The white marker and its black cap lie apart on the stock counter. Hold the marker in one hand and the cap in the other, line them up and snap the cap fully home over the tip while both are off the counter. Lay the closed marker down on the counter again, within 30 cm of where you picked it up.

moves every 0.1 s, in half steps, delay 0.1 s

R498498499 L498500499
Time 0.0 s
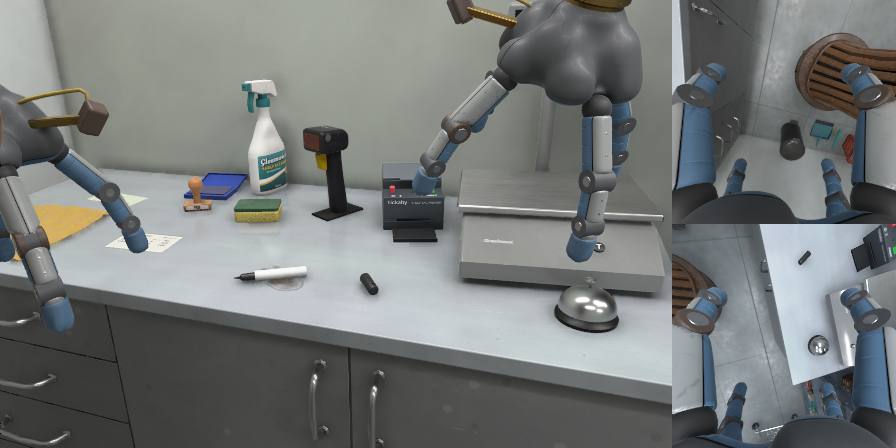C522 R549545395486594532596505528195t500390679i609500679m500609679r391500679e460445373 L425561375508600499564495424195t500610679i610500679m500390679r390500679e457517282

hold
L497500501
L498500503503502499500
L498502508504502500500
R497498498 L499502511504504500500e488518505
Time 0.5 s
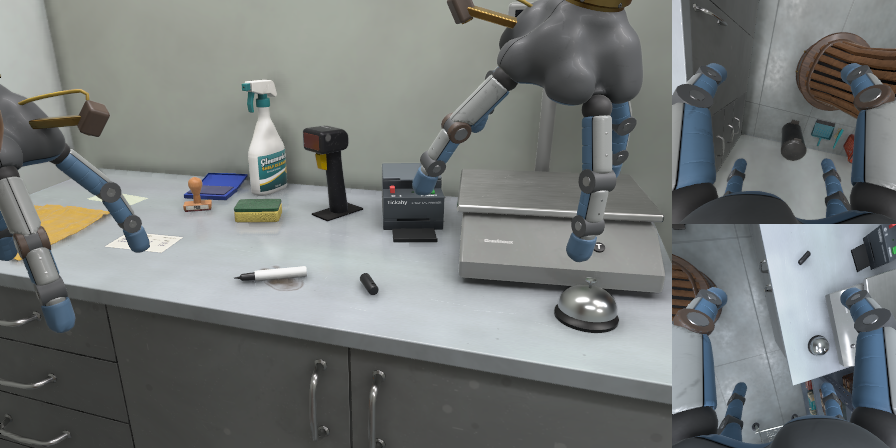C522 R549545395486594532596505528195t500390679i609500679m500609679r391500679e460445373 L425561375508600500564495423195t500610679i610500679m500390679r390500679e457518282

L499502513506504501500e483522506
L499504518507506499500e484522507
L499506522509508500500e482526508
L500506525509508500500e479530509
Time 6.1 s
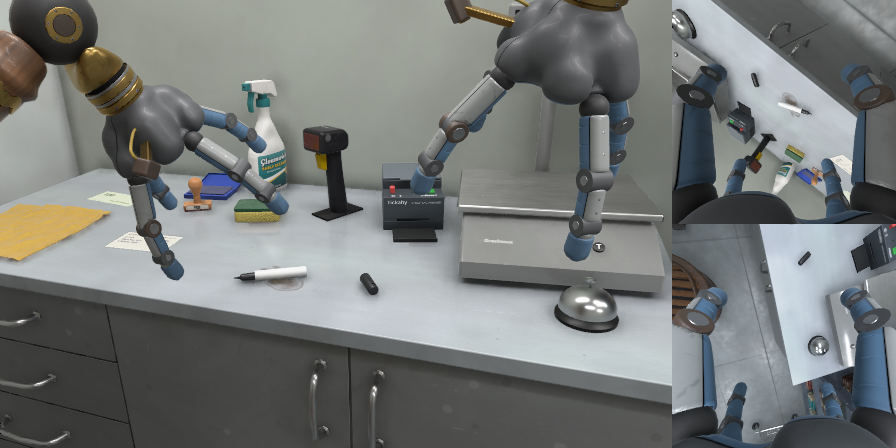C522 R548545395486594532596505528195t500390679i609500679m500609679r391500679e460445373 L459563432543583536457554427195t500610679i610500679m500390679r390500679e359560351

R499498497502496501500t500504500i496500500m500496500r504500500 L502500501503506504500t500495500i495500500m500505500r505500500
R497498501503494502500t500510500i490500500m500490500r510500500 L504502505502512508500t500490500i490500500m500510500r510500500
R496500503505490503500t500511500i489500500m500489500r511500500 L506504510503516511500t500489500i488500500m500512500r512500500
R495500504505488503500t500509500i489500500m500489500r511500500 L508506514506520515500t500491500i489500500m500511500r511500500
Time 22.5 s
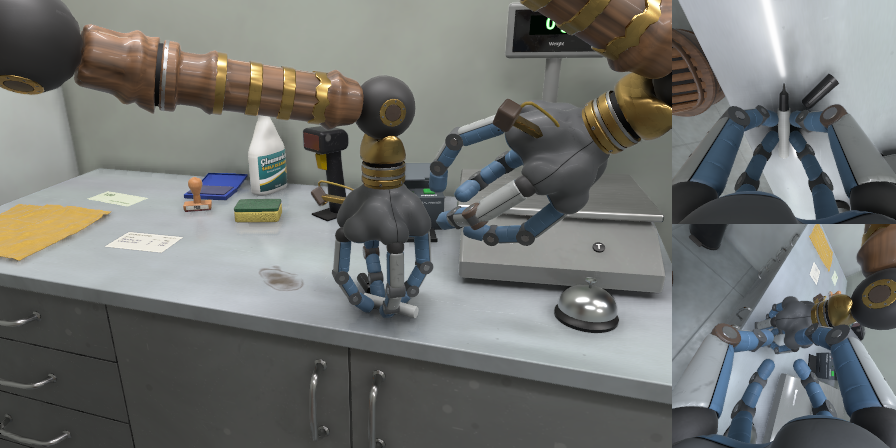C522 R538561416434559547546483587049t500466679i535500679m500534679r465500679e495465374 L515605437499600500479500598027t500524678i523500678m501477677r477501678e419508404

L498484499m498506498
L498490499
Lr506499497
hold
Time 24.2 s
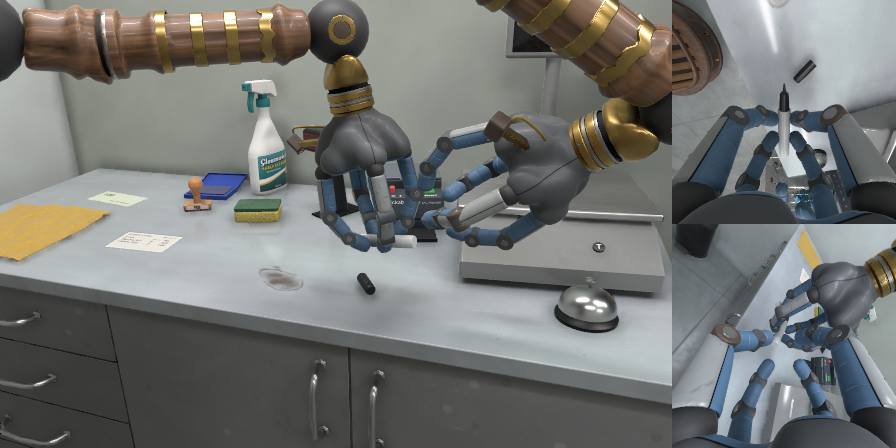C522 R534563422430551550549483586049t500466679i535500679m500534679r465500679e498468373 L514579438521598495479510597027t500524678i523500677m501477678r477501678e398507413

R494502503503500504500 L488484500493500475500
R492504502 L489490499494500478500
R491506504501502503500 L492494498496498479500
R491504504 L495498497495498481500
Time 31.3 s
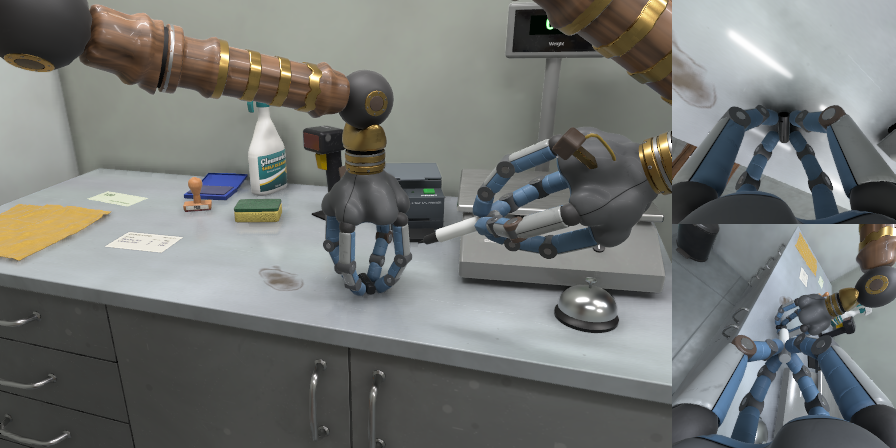C522 R547565413428547550550485585011t500486678i516500679m500516678r485500678e512472369 L510605455500600500550500586027t500523679i524500680m500476680r476500679e422502406

R497500501 Lt500495496m500508495r508499495
Lt500496498i493500497m500507497r507499497
Li494501497
L496508495
hold
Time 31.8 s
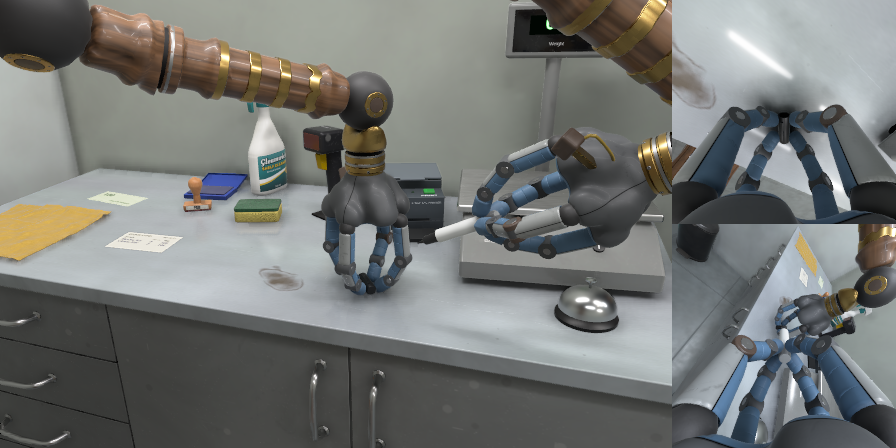C522 R547565413428547550550485585011t500486678i516500679m500516678r485500678e512473369 L510605455500600500550500586025t500523677i522499678m500478678r477501678e423502406

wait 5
Li494502497
hold
hold
R499498497506496501500 L495484497500496500500
R501500498512492502500 L497460498500486500500e491482511
R498500499512492502500 L497452498501464498500e490480517
R496496500512494502500 L495460497501442498500
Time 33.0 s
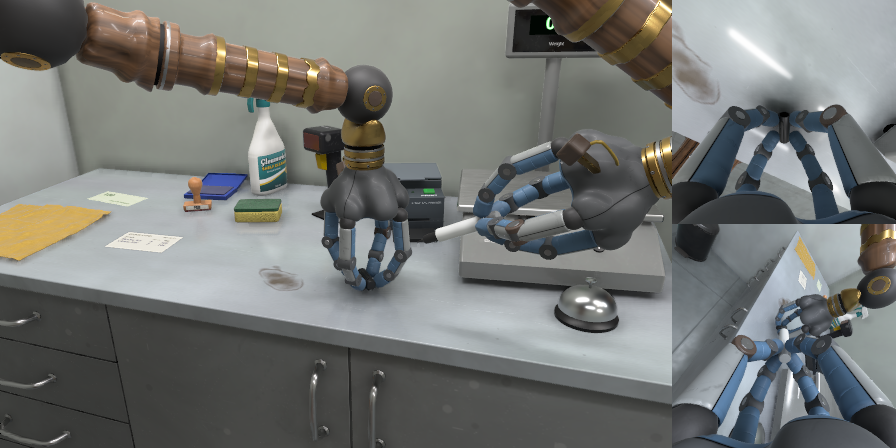C522 R548565414426544550547482586011t500486678i516500679m500516678r485500678e514474368 L510602455500600500546500589026t500523678i523500678m501478678r477501678e420501408

R493496501512494502500 L490464497501432498500
R492498502511494501500 L488466498501428498500t500495498i494502497m498506497r506498497
R491500504511496501500 L488466498501428498500
R490500506512496502500 L485468498499428497500e487498507
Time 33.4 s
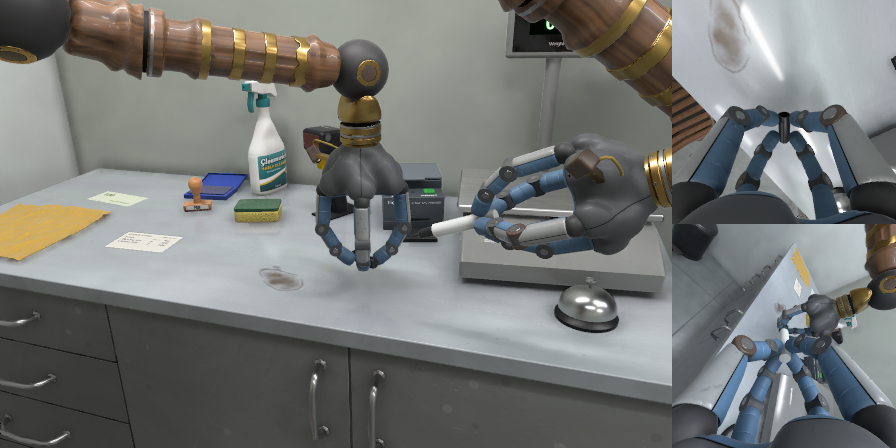C522 R547565414423539550543475587011t500486678i516500679m500516678r485500678e516477367 L509594454501600502498498600026t500523678i523500678m501478678r477501678e414501411

R487500507512494502500 L480468498499426497500e482498508
R486498508512494502500 L478468499502426497500
R483498509511496501500 L476468498502426497500
R482498511511496501500 L473470499501428494500
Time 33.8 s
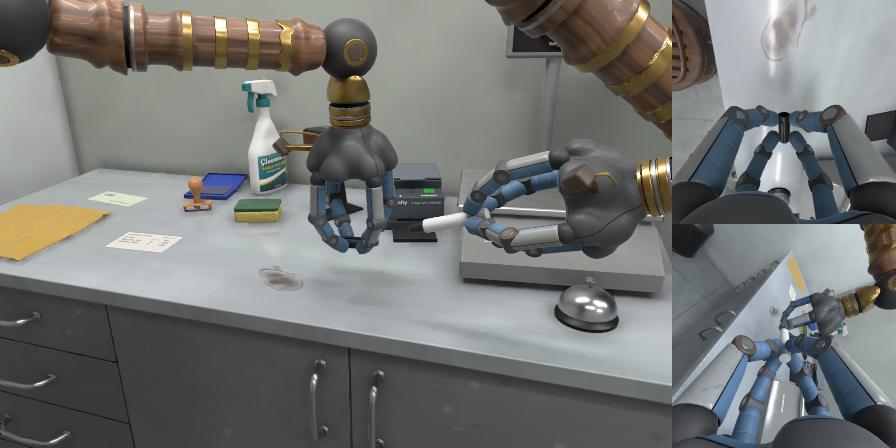C522 R544565416420533550540468586011t500486678i516500679m500516678r485500678e518479365 L505587455502600504444498583026t500523678i523500678m500478678r477501678e407502414

R481500510512496502500 L469470501501428494500
R480500512511496504500 L468470500501426494500e471512502
R478498515511496504500e514512492 L466472499501428494500e468514500
R478498515512496502500e511510492 L463472500502428492500e468520496
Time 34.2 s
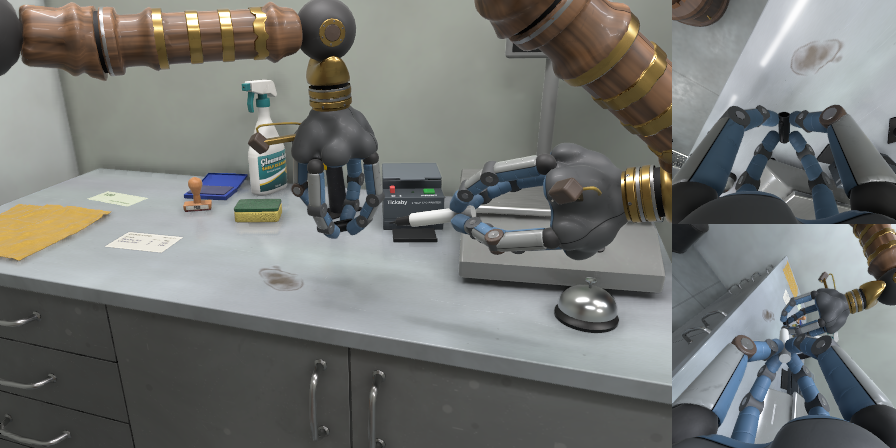C522 R540565419417527550538461584011t500486678i516500679m500516678r485500678e518482365 L499580455504600507408501540026t500523678i523500678m500478678r477501678e398506414

R475498516512496502500e506512494 L462472502501428489500e465524492
R472500517512496502500e504516493 L461474501501428489500e467526489
R471498518511496501500e503516495 L458474502500428488500e468528487
R469498519511496501500e500516496 L459476500501428487500e470530483
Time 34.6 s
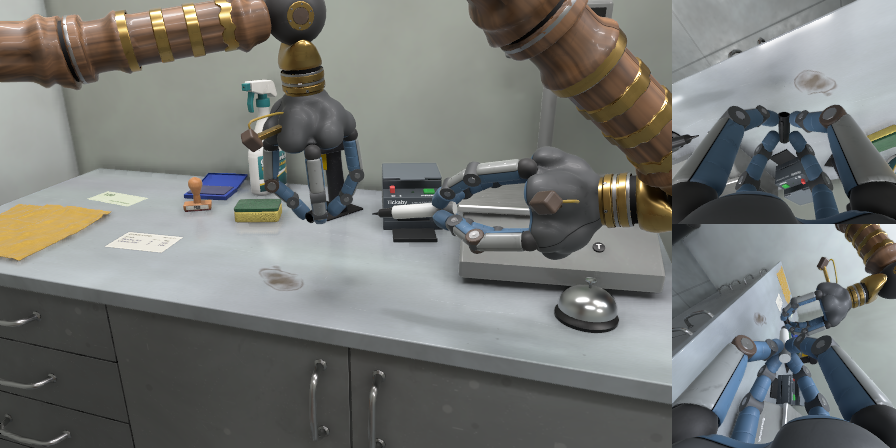C522 R535565423415520549536454581011t500486678i516500679m500516678r485500678e518483364 L491574456507599512402509485026t500523678i523500678m500478678r477501678e388512413

R468500521512498502500e500518496 L460476503501428487500
R468500521512498502500e503518495 L460478503501428487500
R467500523512498502500 L462480502502428485500
R463500525512498502500 L464480503501430482500
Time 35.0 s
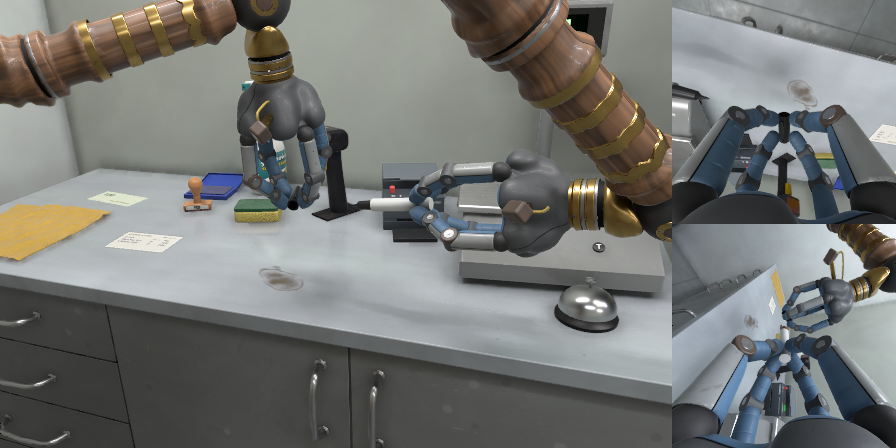C522 R528565429414514548535448578011t500486678i516500679m500516678r485500678e516485364 L482569457510598517426518435026t500523678i523500678m500478678r477501678e380520408

R460500526512496502500 L467482502499430481500i494503498
R460498526512498502500 L470484504499430481500
R460498526512498502500 L476488505500430479500e498532471
R459498528512498502500 L481488505501432478500e500530472
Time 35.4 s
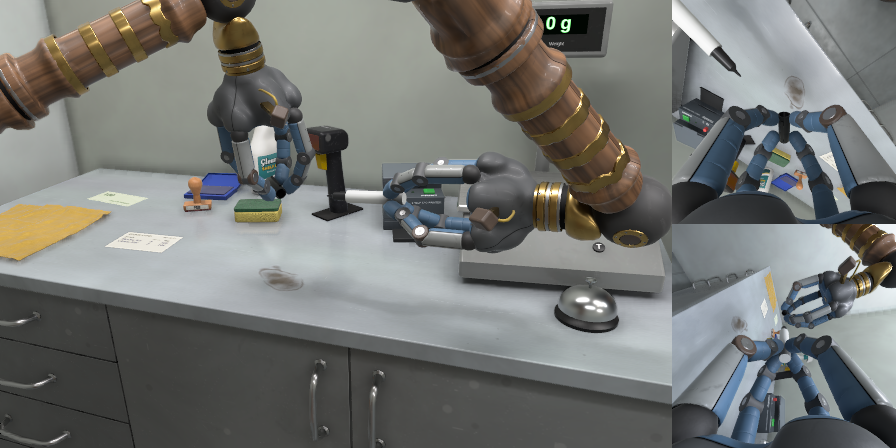C522 R520565435412508547534441573011t500486678i516500679m500516678r485500678e514488364 L475565459513596523475525407026t500523678i523500678m500478678r477501678e376530400

R460498526511498501500 L486490504500440479500e504526472
R463498525508500502500 L494494503501452482500
R464498523508500502500 L501496503504474489500
R469500519508500502500 L503498502507492495500
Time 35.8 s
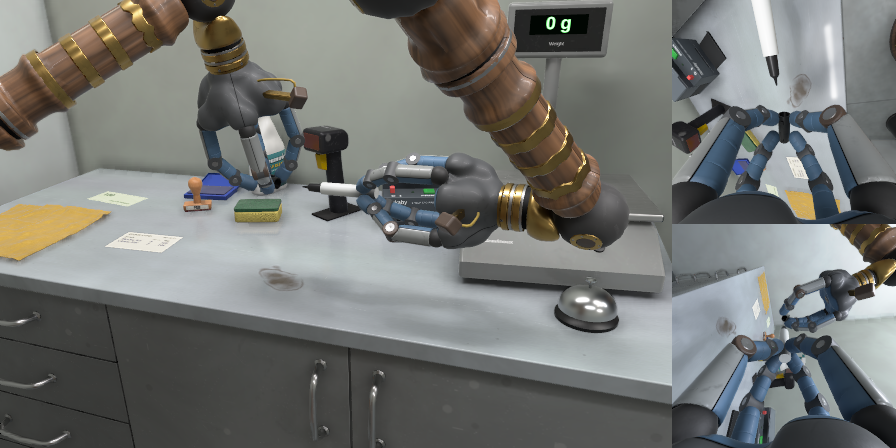C522 R511565442411503546534436569011t500486678i516500679m500516678r485500678e511491364 L472563460517594529523525406026t500523678i523501678m500478678r477501678e376536393

R481500510504500500500 L503498502
R495498502 L501498498
hold
hold
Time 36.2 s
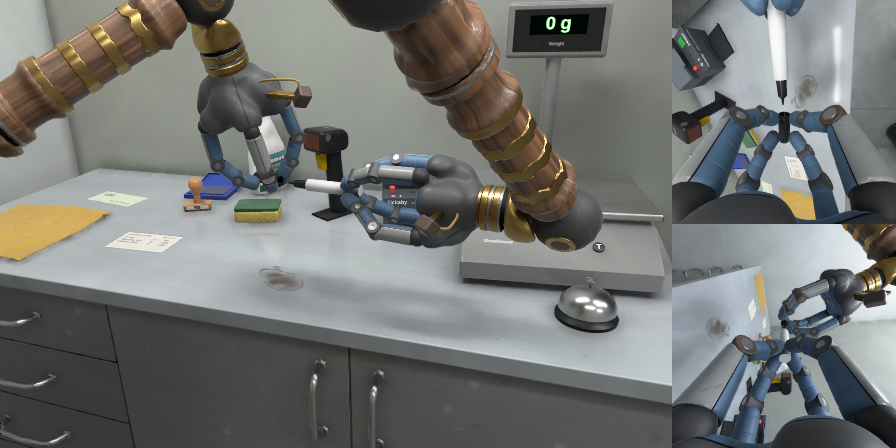C522 R507565445411500546534434567011t500486678i516500679m500516678r485500678e510493364 L473563461518593533527528408026t500523678i523501678m500478678r477501678e376537392

hold
hold
R498496495t501522486i468498478m502469479r531499478 L502498497
hold
R500498496
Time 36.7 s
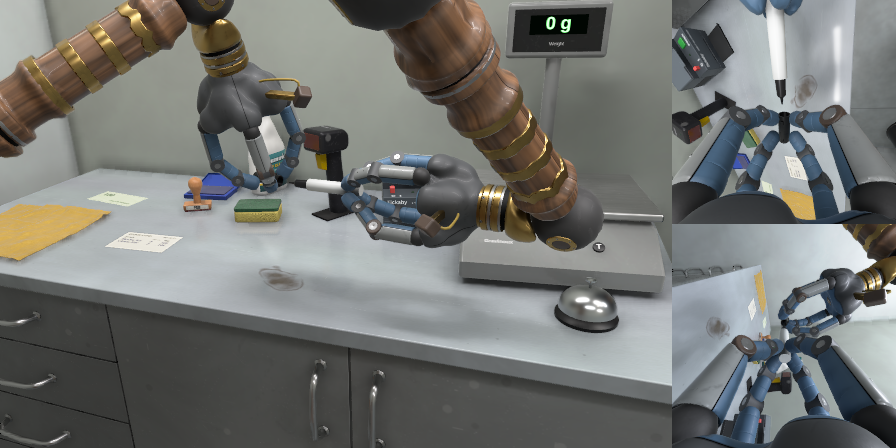C522 R507565445411500546534434567011t500486678i516500679m500516678r485500678e509493364 L473563461518593533527528408026t500523678i523501678m500478678r477501678e376538392

hold
hold
hold
R497496496502500501500 L502498497500498500500
R497496498503498502500 L506496494502494501500
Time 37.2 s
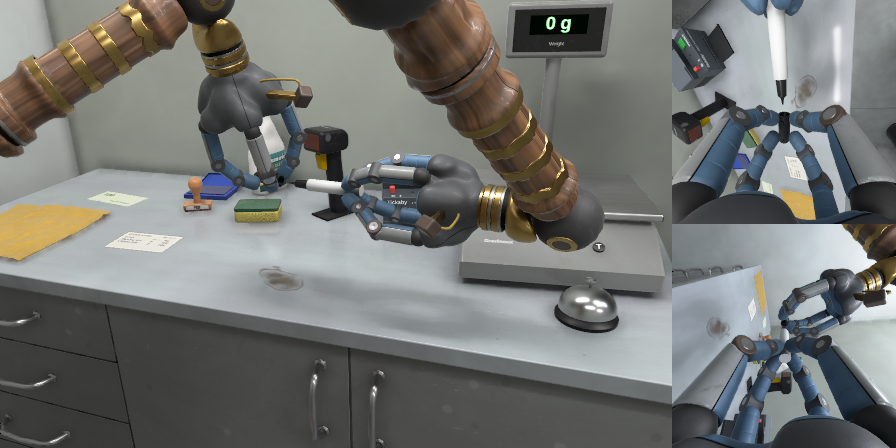C522 R507565445411500546534434567011t500486678i516500679m500516678r485500678e510493364 L473563461518593533527528408026t500523678i523501678m500478678r477501678e376537392

R494498499 L507494492503494502500
R493498501 L509496491
R490498501 L511498492i493502496m498505497
R488496500 L508498493
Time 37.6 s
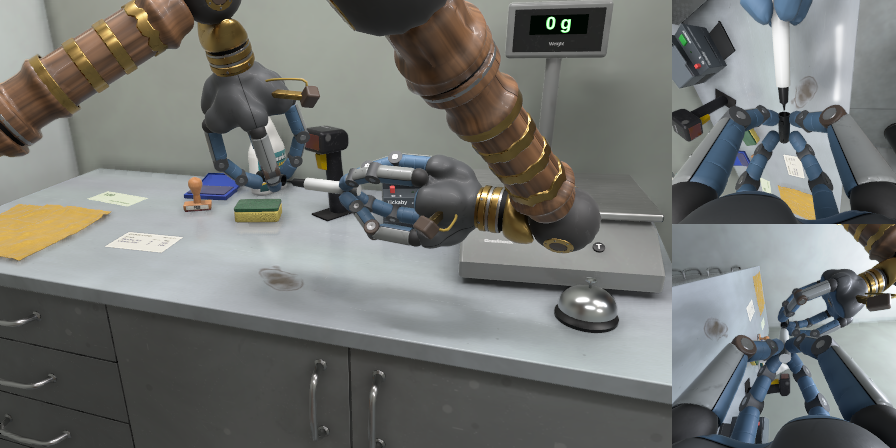C522 R506565445411499545534433566011t500486678i516500679m500516678r485500678e510494363 L474562460516592535530529409026t500523678i523501678m500478678r477501678e377537392

R488498500 L508498493i493502497r505499498
R490498501 L508498493
R490498501e497518494 L508498493
R490496501e496520495 L508498493
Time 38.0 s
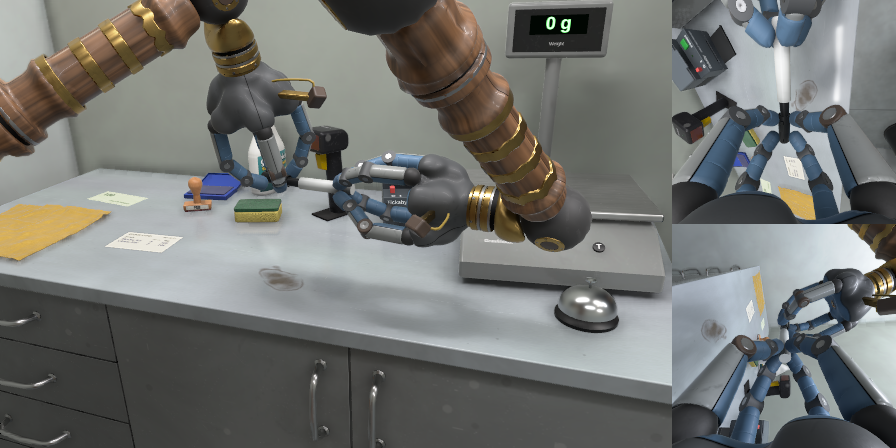C522 R504565446411499545534433566011t500486678i516500679m500516678r485500678e508494364 L476562459516592535530529409026t500523678i523500678m500478678r477501678e379537392

R488498500e498518495 L509498491
R490498501 L509498491
R493498501 L506498494
L502498497
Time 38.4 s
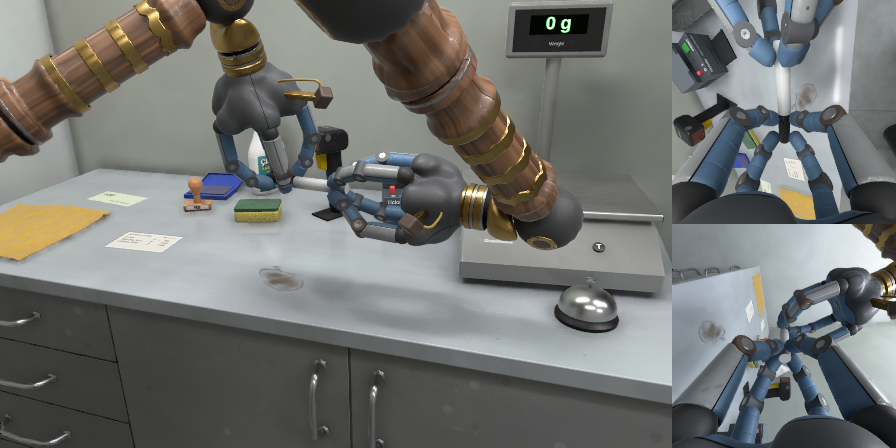C522 R501565447411499545534433566011t500486678i516500679m500516678r485500678e505495364 L479562458516592535530529409026t500523678i523500678m500478678r477501678e380537392

hold
hold
L499498497497502496500t500496498i495502498m499504499r505499498
R500496496502500501500 L496500500496504491500t500499499i498501499m500501499r502500499
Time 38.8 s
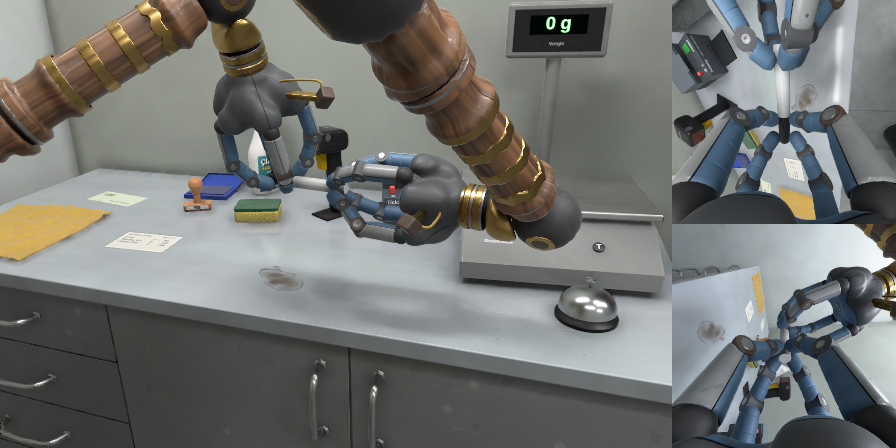C522 R501565448411499545534433566011t500486678i516500679m500516678r485500678e505495364 L479562458516592535530529409026t500523678i522500678m500478678r476501678e380537392

L492502502494506485500t500501500i501500500m500499500r499500500
L487502502491510479500t500501500i501500500
L485502506487514470500t500502500i502500500m500498500r498500500e463518479
L484504505483516465500t500502500i502501500m500497500r497500500
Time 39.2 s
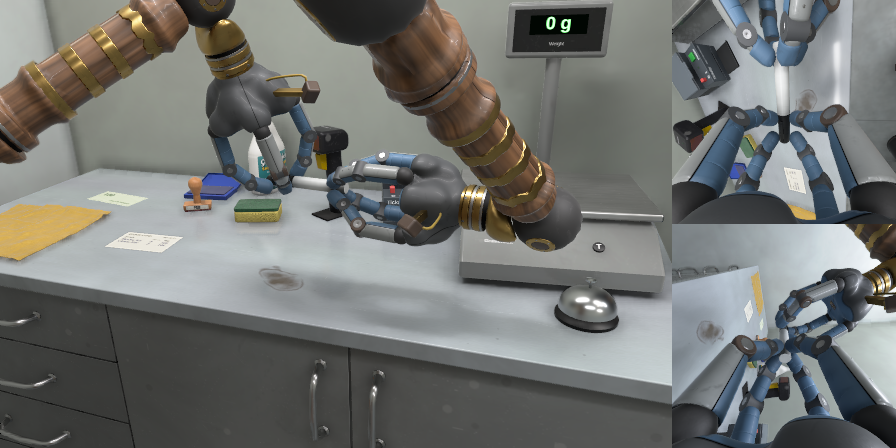C522 R502565447411498545535433566011t500486678i516500679m500516678r485500678e505495364 L478563459527592529528521406028t500524678i524499679m500476678r475501679e376540389

R499498497 L482506508480518461500t500503500i503501500m499496500r496500500
L483508509480518459500
L483506509481518457500
L484506507481520457500t500502500i503500500m500498500r499499500
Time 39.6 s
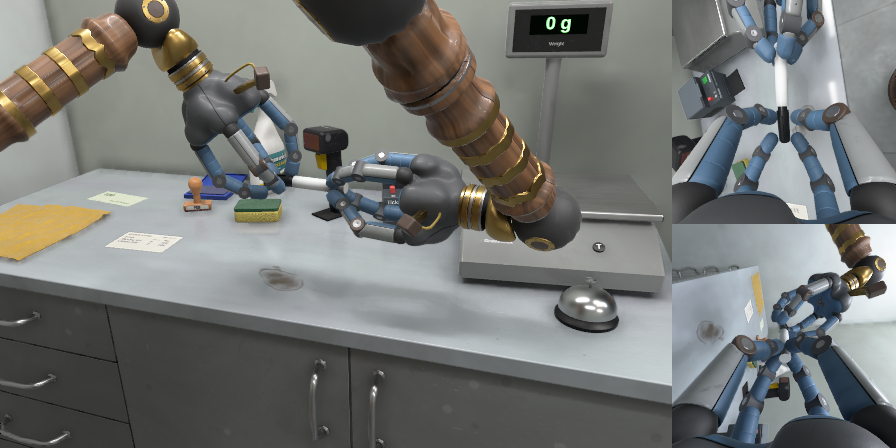C522 R501565447411498545535433566011t500486678i516500679m500516678r485500678e506496364 L475564460555583511518501402035t500527678i527500679m499473678r472501678e369545383

L484506507480520459500r499499500
L484506507480518459500t500502501m501498501
L487506507481518460500
L490506506481518460500
